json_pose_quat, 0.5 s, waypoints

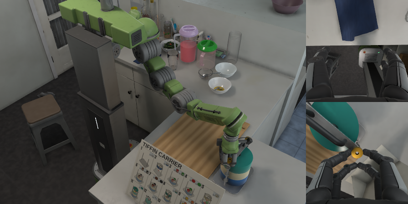R -46 -767 207, 0 0 -100, -74 -67 0, 24, tips 18 -19 147, 18 21 147, -18 8 143, -18 -6 143. L 459 263 151, 0 0 -100, 0 -100 0, 126, tips 18 74 147, 18 -74 147, -18 -74 147, -18 74 147. Base. Camera -818 -1088 1253, 54 52 -66, 66 -75 -5
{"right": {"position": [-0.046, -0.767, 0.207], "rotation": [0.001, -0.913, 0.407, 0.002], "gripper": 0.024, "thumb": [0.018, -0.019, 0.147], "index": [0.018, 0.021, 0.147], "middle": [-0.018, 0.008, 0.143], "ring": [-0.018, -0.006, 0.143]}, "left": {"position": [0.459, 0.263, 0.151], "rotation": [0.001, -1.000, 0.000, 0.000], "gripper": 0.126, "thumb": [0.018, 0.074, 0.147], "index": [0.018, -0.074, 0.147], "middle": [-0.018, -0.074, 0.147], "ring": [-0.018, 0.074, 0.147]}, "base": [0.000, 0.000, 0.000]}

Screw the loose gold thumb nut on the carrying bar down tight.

{"right": {"position": [-0.052, -0.782, 0.207], "rotation": [0.002, -0.998, -0.057, 0.003], "gripper": 0.034, "thumb": [0.018, -0.024, 0.147], "index": [0.018, 0.026, 0.147], "middle": [-0.018, 0.015, 0.144], "ring": [-0.018, -0.014, 0.144]}}
